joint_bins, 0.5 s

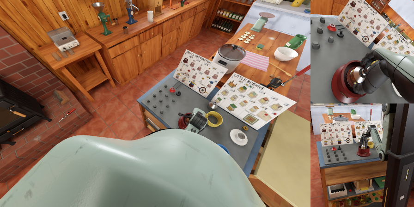R joints 11 -6 130 2 -88 -3, 494 -51 122, -1 0 -100, 99 -12 -1, 69, tips 20 12 149, 31 99 150, 8 100 150, -13 49 79. Torso joints 697. Base. Camera 89 34 852, 45 26 -85, 50 -87 0

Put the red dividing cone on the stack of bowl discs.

122 150 143 130 92 127 153 128 128 128 128 128 128 128 128 128 128 128 128 128 128 128 128
